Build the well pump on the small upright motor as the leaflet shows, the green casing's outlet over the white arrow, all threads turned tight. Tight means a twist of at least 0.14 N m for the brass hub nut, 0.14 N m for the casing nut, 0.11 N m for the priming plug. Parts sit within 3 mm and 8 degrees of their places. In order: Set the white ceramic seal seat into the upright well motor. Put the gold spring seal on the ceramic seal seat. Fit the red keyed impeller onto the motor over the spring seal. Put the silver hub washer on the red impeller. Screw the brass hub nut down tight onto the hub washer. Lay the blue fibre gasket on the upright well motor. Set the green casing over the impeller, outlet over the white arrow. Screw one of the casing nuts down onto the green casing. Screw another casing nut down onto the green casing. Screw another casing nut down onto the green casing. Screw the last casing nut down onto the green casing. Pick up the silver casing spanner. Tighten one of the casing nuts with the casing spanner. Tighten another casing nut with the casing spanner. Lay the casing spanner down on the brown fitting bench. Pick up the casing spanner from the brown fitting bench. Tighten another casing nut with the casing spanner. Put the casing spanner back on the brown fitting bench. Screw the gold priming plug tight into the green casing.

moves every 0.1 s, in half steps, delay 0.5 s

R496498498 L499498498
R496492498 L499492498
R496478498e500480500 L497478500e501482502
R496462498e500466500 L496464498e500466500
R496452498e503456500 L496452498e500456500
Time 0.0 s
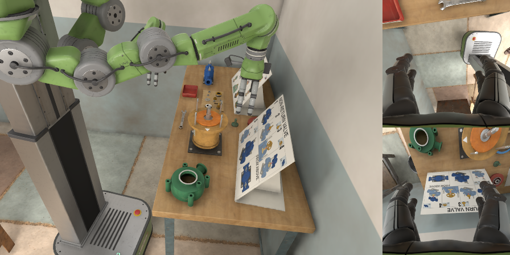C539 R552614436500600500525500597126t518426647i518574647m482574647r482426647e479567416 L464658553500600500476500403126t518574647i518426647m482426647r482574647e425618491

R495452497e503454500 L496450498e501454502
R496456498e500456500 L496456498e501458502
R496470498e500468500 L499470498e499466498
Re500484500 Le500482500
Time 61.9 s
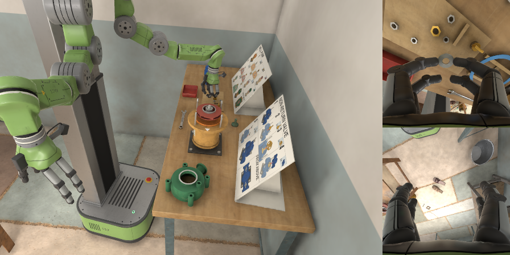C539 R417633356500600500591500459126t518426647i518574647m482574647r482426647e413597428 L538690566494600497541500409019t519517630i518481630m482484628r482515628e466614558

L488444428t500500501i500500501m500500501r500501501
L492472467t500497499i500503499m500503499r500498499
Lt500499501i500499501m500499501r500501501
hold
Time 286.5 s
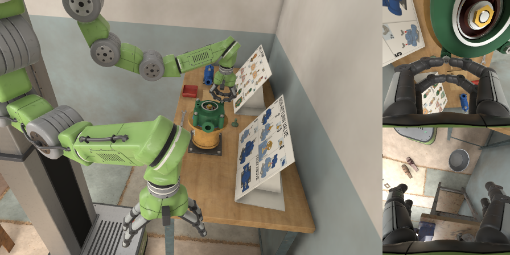C539 R490633326500600499599500515126t518418642i518582642m482582642r482418642e428596363 L545655500507599512413501549007t519511630i518488630m482493630r482506630e466609482

L497502484502610499500
L494502484500610500500
L491502484498612501500
L488502486500610500500
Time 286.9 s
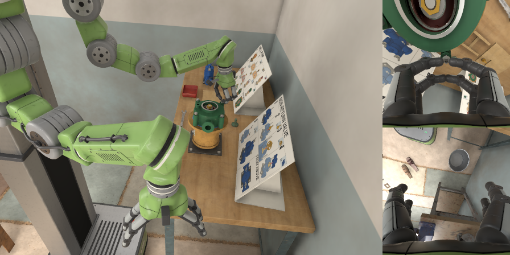C539 R490633326500600499599500515126t518418642i518582642m482582642r482418642e428596363 L548655497517599504477500597007t519511630i518488630m482493630r482506630e463610482

L485502489499610498500
L484502490498610501500
L482502495500610500500
L482502497500612500500
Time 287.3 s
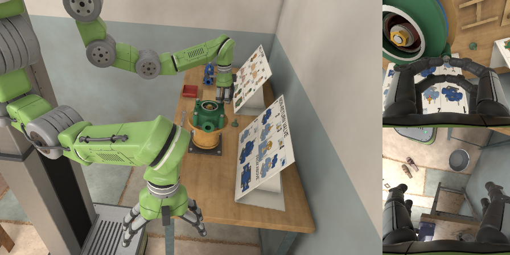C539 R490633326500600499599500515126t518418642i518582642m482582642r482418642e428596363 L547655493514599491557500582007t519511630i518488630m482493630r482506630e464607484

L482502500500610500500
L481502503498612501500
L482502507498612501500
L485502510500610500500
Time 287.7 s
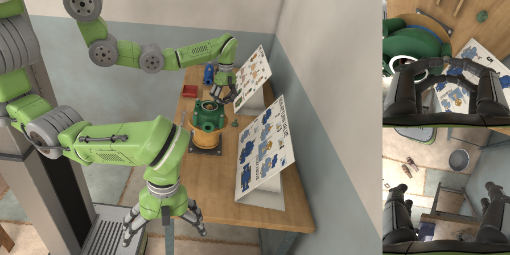C539 R490633326500600499599500515126t518418642i518582642m482582642r482418642e428596363 L544655491503599483599499514007t519511630i518488630m482493630r482506630e467601486

L486502512501610502500e515478492
L491502514501610502500e511490491
L492502515500610500500e505498490
L495502515500612500500
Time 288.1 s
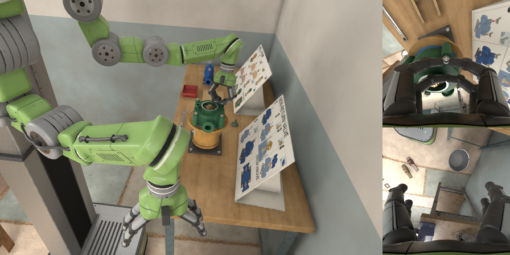C539 R490633326500600499599500515126t518418642i518582642m482582642r482418642e428596363 L540655492489599487577499436007t519511630i518488630m482493630r482506630e471594486

L499502514501604502500
L499500508501564502500e500498494
L497500503501522502500
hold
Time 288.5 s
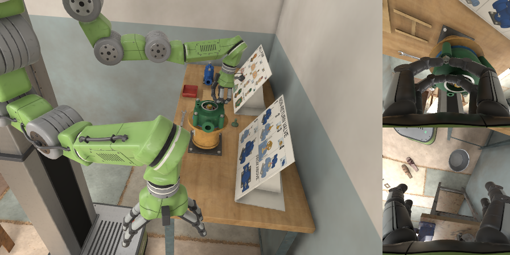C539 R490633326500600499599500515126t518418642i518582642m482582642r482418642e428596363 L538655496484599499504500400007t519511630i518487630m482493630r482506630e472591484

hold
L497502500t500499499i500503499m500502499r500498499
L497502500500492500500t500499500i500501500m500501500r500499500
L496498493498452501500t500501500i500499500m500499500r500501500
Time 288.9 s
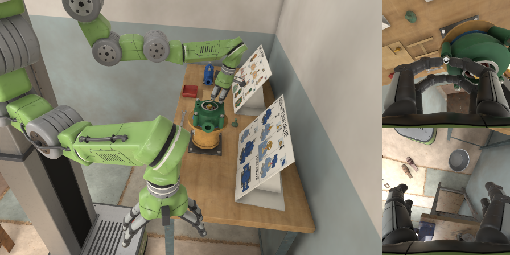C539 R490633326500600499599500515126t518418642i518582642m482582642r482418642e428596363 L539655498485599508456500410007t519511630i518487630m482493630r482506630e472590482

L495494488498408501500t500502500i500498500m500498500r500502500
L498494486501388502500t500503500i500497500m500497500r500503500
L501496486501384502500t500505500i500495500m500493500r500507500
L504496486498384501500t500503500i500497500m500493500r500508500
L505496488497384500500i500499500
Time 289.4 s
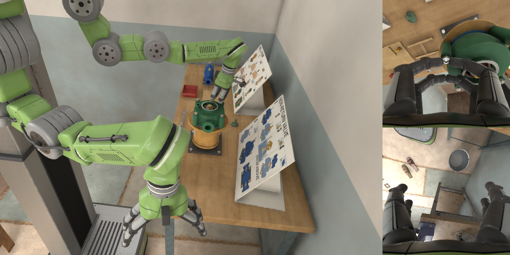C539 R490633326500600499599500515126t518418642i518582642m482582642r482418642e428596363 L539655498484599507462500407007t519511630i518487630m482493630r482506630e472590483

L508498491500386500500i500501500
L509500492500386500500
L513498494499384498500i500501500
L513498497497386500500
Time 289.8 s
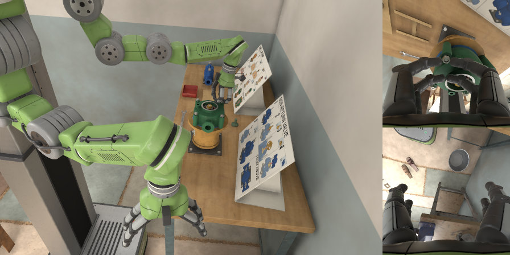C539 R491633326500600499599500515126t518418642i518582642m482582642r482418642e428596363 L539655494483598493543500410016t519515630i518483630m482488630r482511630e473595485

L513500502497384500500
L512500505499384498500
L509498508499384498500
L509498511499386498500
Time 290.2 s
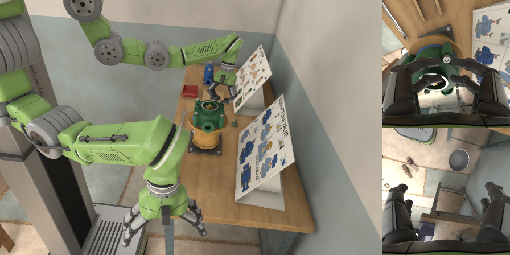C539 R490632326500600499599500515126t518418642i518582642m482582642r482418642e428596363 L542655492496598482597500475016t519516630i518483630m482485630r482516630e469604486

L506500513499386498500
L503498513499386498500
L501498513499384498500
L498498515499384498500
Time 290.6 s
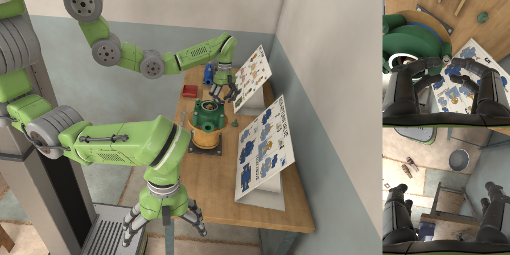C539 R490633326500600499599500515126t518418642i518582642m482582642r482418642e428596363 L546655492512598484581499558016t519516630i518484630m482484630r482516630e464612485

L495498515500384500500
L491498514500384500500
L486500512502386499500
L485502508502386499500t500497500i500503500m500502500r500498500
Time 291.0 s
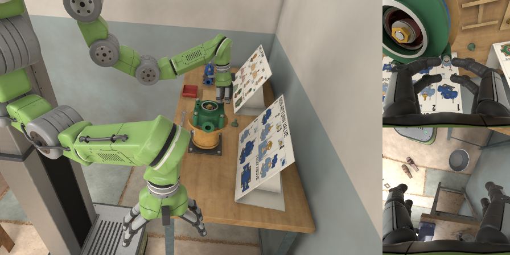C539 R490633326500600499599500515126t518418642i518582642m482582642r482418642e428596363 L548654495521598498508500600016t519516630i518484630m482484630r482516630e461616483

L484504506502384499500t500495500i500505500m500504500r500495500
L484504503501392502500
L489504502501434502500t500496500i500504500m500504500r500495500
L496504501500486500500t500499499i500505498m500504498r500496498
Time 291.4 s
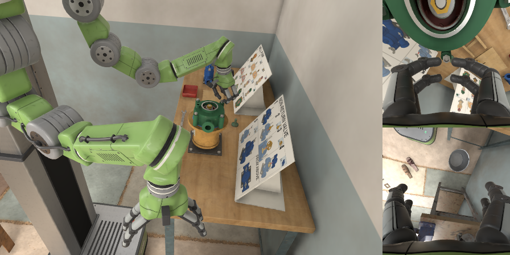C539 R490633326500600499599500515126t518418642i518582642m482582642r482418642e428596363 L546655499515598515428500570016t519516630i518484630m482484630r482516630e464616480

L503502500500546500500
L508504501500594500500t500499498
L510504496500614500500i500504498
L510502494500616500500
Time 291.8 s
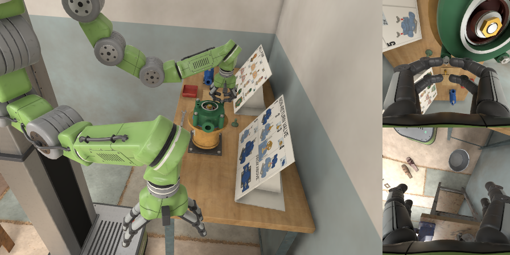C539 R490633326500600499599500515126t518418642i518582642m482582642r482418642e428596363 L543655500499597523400500497008t519512630i518487630m482488630r482512630e469613479

L508502491500618500500
L506502489500618500500i500503499
L502502487499618498500
L501502486500620497500
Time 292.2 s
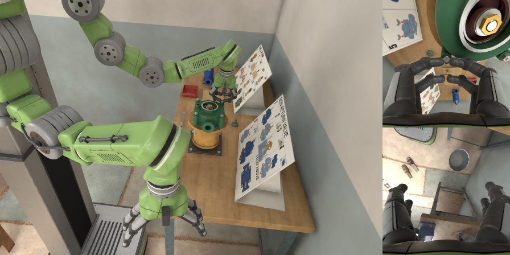C539 R490633326500600499599500515126t518418642i518582642m482582642r482418642e428596363 L545656500508597521407500538008t519513630i518488630m482491628r482509629e465616480

L498502486502618499500t500496499i500505499m500502500r500498500
L495502486500618500500
L491502487499618498500
L489502488499616498500t500495498i500506498m500502499r500498499
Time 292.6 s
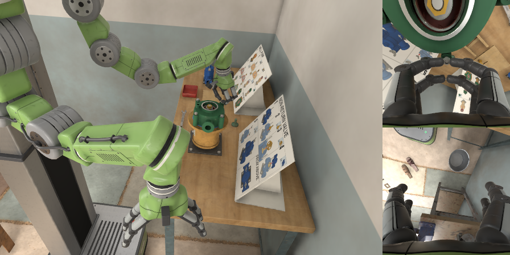C539 R490633326500600499599500515126t518418642i518582642m482582642r482418642e428596363 L547656497521598507469500595008t519513629i518488629m482491628r482509629e461617482

L486502491500616500500
L485502492500618500500i500508497m500503498r500497498
L483502496499618498500t500494497m500503498r500497498
L483502499497618500500i500509496m500504498r500496498
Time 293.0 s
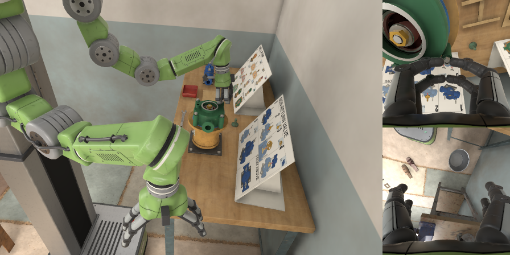C539 R490633326500600499599500515126t518418642i518582642m482582642r482418642e428596363 L547656494519598488553500585008t519513630i518488630m482492628r482507629e463614485

L483502502500616500500t500493496i500510495r500496497
L484502503500616500500i500511495m500505497r500495497
L485502508500618500500t500492496m500506497r500494497
L487502509500618500500i500512494
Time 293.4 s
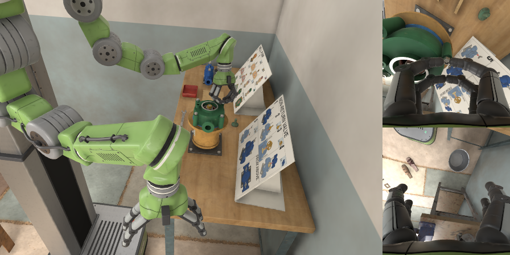C539 R490633326500600499599500515126t518418642i518582642m482582642r482418642e428596363 L544656492503598478599500513008t519512630i518488630m482493628r482506628e468607488

L489502512500616500500
L492502512500616503500m500505497r500495497
L495502512501618502500t500493496i500511495
L498504513500610500500m500504497r500496497
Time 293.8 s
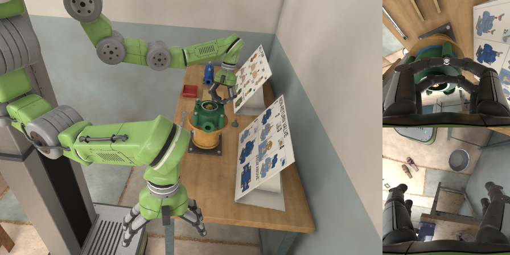C539 R490633326500600499599500515126t518418642i518582642m482582642r482418642e428596363 L540656493485598484574500433008t519512630i518488630m482494627r482506628e474597487

L497504508498570501500i500510496m500504498
Lt500494497r500497498
Lm500503498
hold
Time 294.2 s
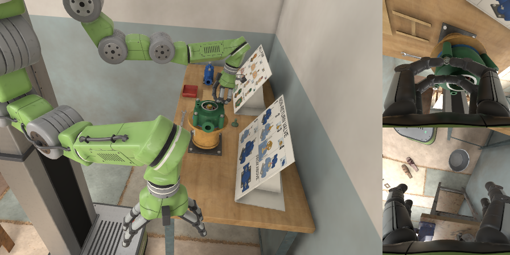C539 R490633326500600499599500515126t518418642i518582642m482582642r482418642e428596363 L539656496478597501497500400008t519512630i518488630m482494628r482506628e476590483

Lt500495498i500507497m500502499r500498499
L494502500t500498499i500503499m500501500r500499500
L494500500500494500500t500501500i500499500m500499500r500501500
L493496495500452500500t500502500i500499500r500501500
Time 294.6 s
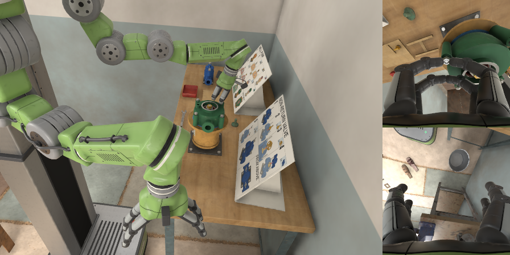C539 R490633326500600499599500515126t518418642i518582642m482582642r482418642e428596363 L539656498480597510457500410008t519512630i518488630m482494628r482506628e475589482

L492492488500408500500t500503500i500498500m500498500r500502500
L498492486500390500500t500504500i500497500m500495500r500505500
L501498486500386500500m500494501r500507501
L504498486500386500500t500501500m500494502r500506502
L505498488498386501500m500496502r500504502
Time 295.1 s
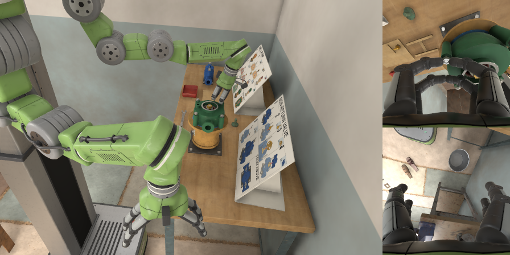C539 R491633326500600499599500515126t518418642i518582642m482582642r482418642e428596363 L539656498479597508463500407009t519512630i518487630m482493628r482507628e475589483

L508498491497386500500
L509500492499386498500m500498501
L512498495500384500500r500501500
L511498498498384501500
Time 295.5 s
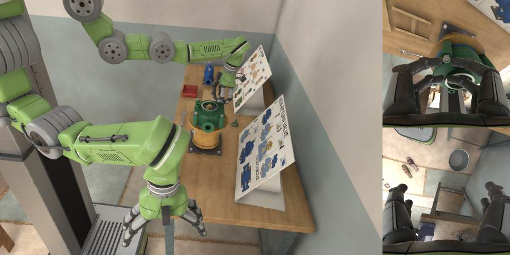C539 R490633326500600499599500515126t518418642i518582642m482582642r482418642e428596363 L539655494480597491544500410015t519516630i518485630m482488628r482512629e475594486

L511500501497386500500
L511500504499386498500
L509498508500384500500
L509498511500384500500
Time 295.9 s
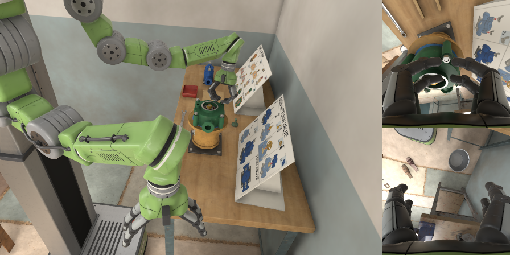C539 R490633326500600499599500515126t518418642i518582642m482582642r482418642e428596363 L542655492495597478597500475015t519516630i518484630m482485630r482515630e470605488

L506500510499386498500
L503500513499384498500
L500498516500384500500
L498498515500384500500
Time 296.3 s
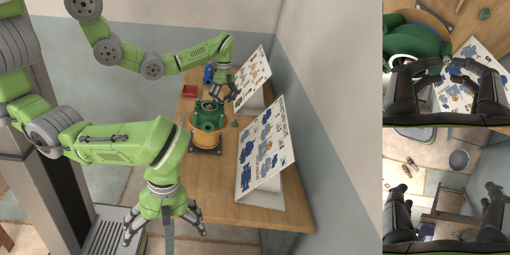C539 R490633326500600499599500515126t518418642i518582642m482582642r482418642e428596363 L546655492514597481581500558015t519516630i518484630m482484630r482516630e463614486

L493498514502386499500
L491500511502386499500
L488500511500384500500
L487500509500384500500t500497500i500502500m500503500r500498500
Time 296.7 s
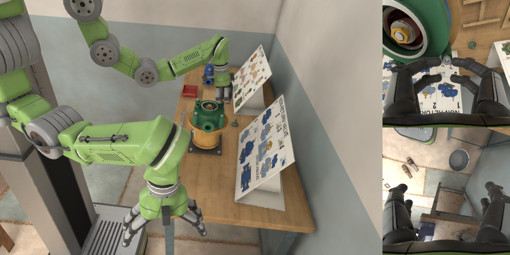C539 R490633326500600499599500515126t518418642i518582642m482582642r482418642e428596363 L547655496524597498507500600015t519516630i518484630m482484630r482516630e460618483

L486502505502386499500t500495500i500504500m500505500r500496500
L484506503502394499500r500496500
L489504502500434500500t500496500i500504500m500504500r500495500
L496502501500484500500t499499498i500504498m500504498r500496498
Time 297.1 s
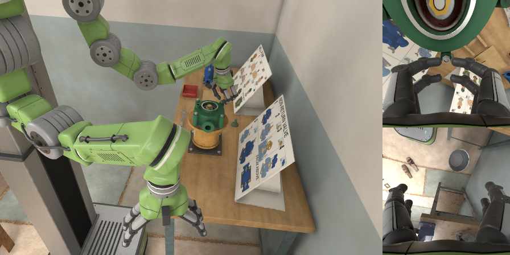C539 R490633326500600499599500515126t518418642i518582642m482582642r482418642e428596363 L546655499517597518429500570015t519516630i518484630m482484630r482516630e463618480

L503502500500544500500t499498498i500504498
L508502501500594500500t500496498i500506498m500504498r500496498
L510502496500614500500
L510502494500616500500t500495498m500503499r500497499
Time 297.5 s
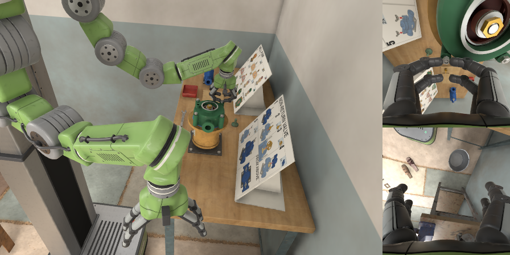C539 R491633326500600499599500515126t518418642i518582642m482582642r482418642e428596363 L543656500500597526400500497009t519512631i518487630m482488630r482512630e469614479

L509502492500616500500t500495497i500507497m500503498r500497499
L506502489500618500500t500494496i500508496m500504498r500497498
L505502488500618500500i500509496m500504498r500496498
L501502486502616499500t500493496i500510496m500505498
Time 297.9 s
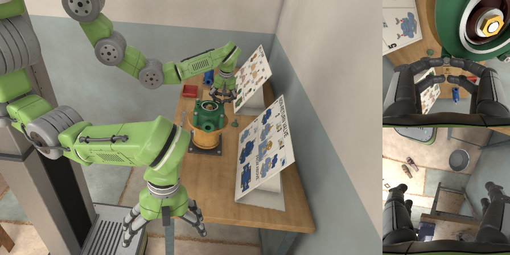C539 R490633325500600499599500515126t518418642i518582642m482582642r482418642e428596363 L545656500510597523407500538008t518512630i518488630m482492629r482508628e464617479

L498502486500616497500i500510495m500505497r500495497
L495502486499618498500t500492496i500511495m500506497
L491502487500618500500t500492495m500506496
L489502488500616500500m500505497
